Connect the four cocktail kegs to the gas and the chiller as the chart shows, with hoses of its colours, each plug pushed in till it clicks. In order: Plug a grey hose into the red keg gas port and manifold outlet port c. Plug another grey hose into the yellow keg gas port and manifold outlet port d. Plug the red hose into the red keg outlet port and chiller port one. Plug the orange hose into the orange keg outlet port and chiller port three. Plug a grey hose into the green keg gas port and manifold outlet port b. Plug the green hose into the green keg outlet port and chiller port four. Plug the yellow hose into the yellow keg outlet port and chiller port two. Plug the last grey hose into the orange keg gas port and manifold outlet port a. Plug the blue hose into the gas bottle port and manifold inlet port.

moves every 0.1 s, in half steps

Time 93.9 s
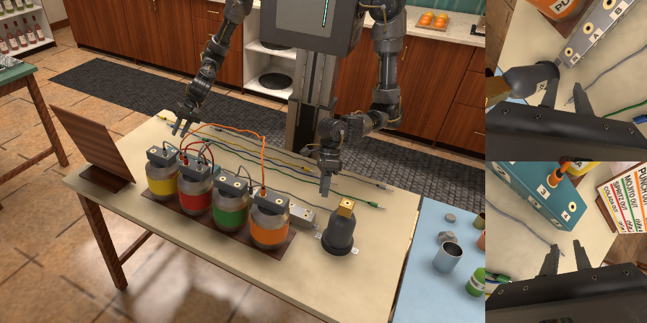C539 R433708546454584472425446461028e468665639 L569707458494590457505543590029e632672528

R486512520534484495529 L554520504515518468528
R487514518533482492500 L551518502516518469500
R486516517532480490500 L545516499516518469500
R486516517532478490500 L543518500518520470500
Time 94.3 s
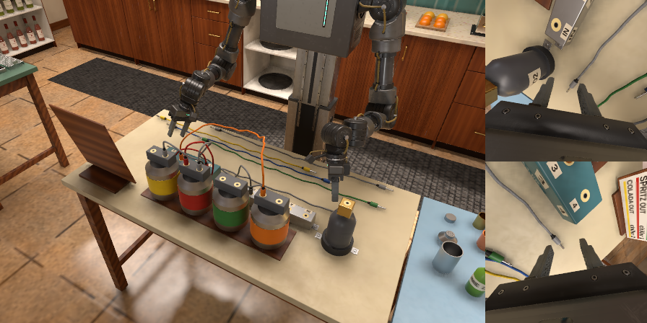C539 R430711550461591486429461442057e479671629 L579711459509594467524530592053e629672529

R487514515530478489500 L537516497515520473500
R488514514529476488500 L534514497517518475500
R490516512529474485500 L532514496517518477500
R490518512527474484500 L530516496517518477500
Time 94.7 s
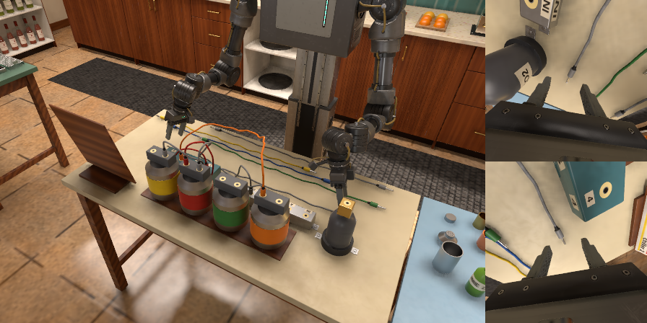C539 R428714553470595499438480424057e483673619 L586714458521595475540515590057e627672527

R490520512523476485500 L526522494515516479500
R489526509519478487500 L522528493514514483500
R492530506513484490500 L517530496509510489500
R496530505507492495500 L508528499504504495500
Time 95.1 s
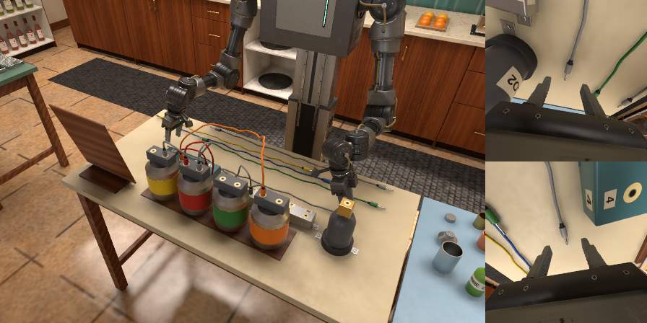C539 R426719554479597508449496414057e482672612 L591719457530594482550501587057e626671523

R499524504 L504522501
L502512501500500500500
hold
L500500500
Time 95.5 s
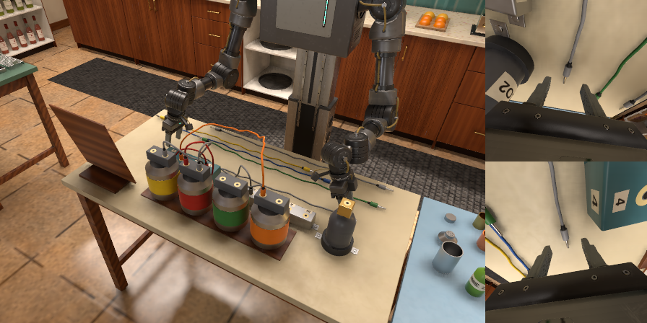C539 R426722555479597509450497414057e481672613 L591722457531593482550500586057e627670522

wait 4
L497500500
hold
hold
hold
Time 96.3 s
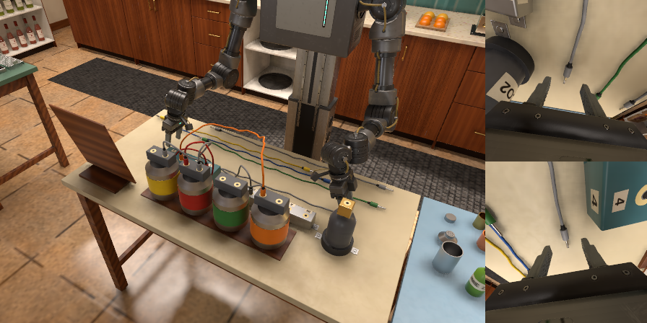C539 R426722555479597509449497414057e481672613 L591722457531593482550500586057e627670522

R503510497505502507468 L497510500495500493468
R505522494510502513500 L495522503493500486500
R505534494511504518500 L495534503492500482500
R505538497510504516500 L493538502490500484500
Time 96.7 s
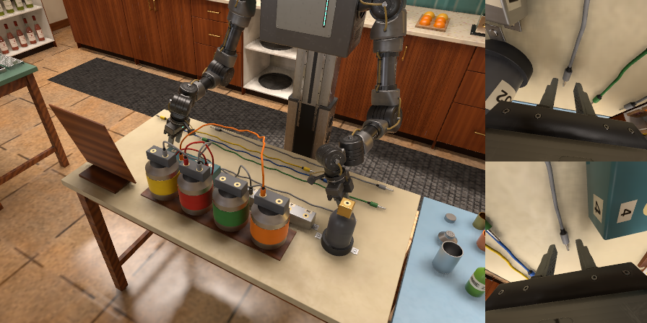C539 R427726554472595514448497414030e474670616 L590726458537590478550500586025e628668517

R504534498507502514500 L497536500490502487500
R500526500505502510500 L502528501493502489500
R500518500 L503518500497500495500
R500512500 L502512501
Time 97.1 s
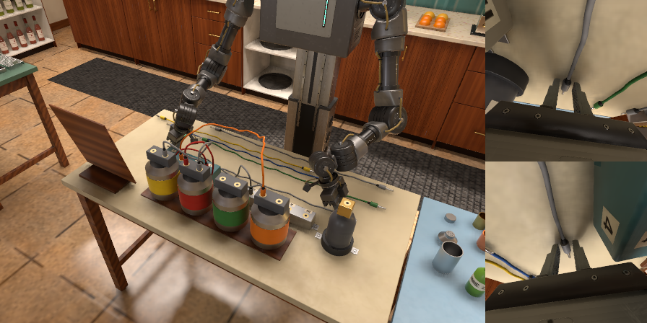C539 R427732554465592519447497415025e468668616 L590732458544586474551500586025e628666512

R500506500500500500500 L500506500
L500504500
R500500500
hold
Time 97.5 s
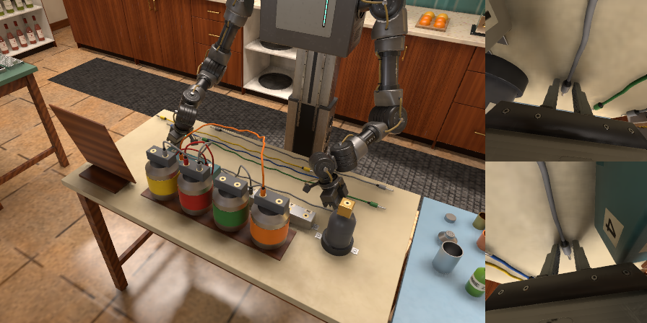C539 R427732554465592519447497415025e468668616 L590732458544586474551500586025e628666512

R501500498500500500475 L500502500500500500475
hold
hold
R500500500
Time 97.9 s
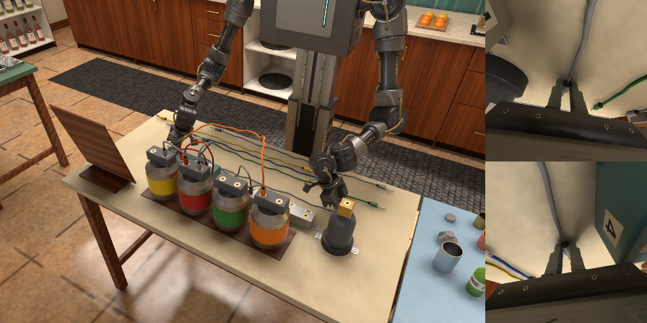C539 R427732554465592519447497415014e468668616 L590732458544586474551500586015e628666512

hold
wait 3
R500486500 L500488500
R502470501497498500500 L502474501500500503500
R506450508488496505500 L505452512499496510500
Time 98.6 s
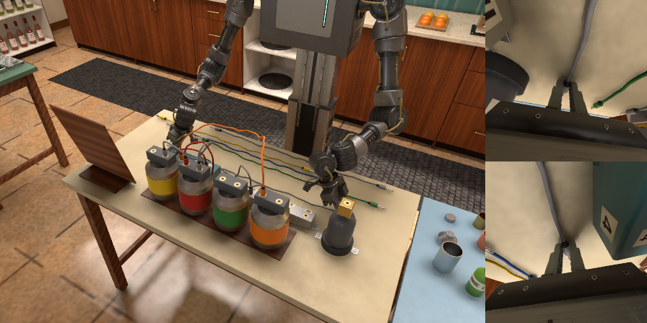C539 R427730554465592518447497415014e469668617 L590730458544586474551501586014e629666513

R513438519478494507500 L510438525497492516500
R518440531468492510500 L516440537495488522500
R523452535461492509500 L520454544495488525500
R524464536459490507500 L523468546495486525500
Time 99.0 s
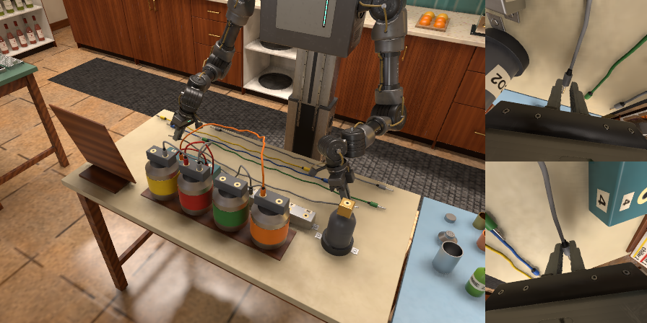C539 R430719558460592498452477415014e473669634 L592719464533591474544509589016e635670525

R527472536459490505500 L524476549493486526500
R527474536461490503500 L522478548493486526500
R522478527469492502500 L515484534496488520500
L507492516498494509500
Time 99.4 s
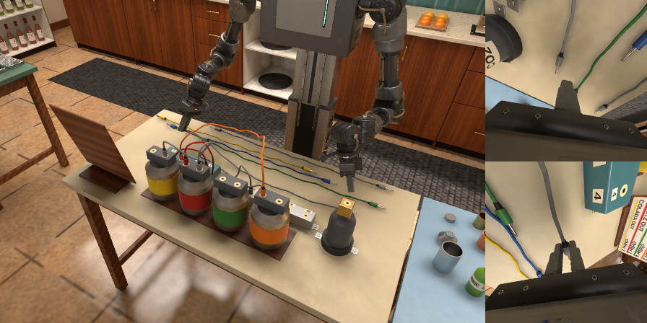C539 R435714565459587473458455421014e480665654 L597715473520594473534519592000e640673541

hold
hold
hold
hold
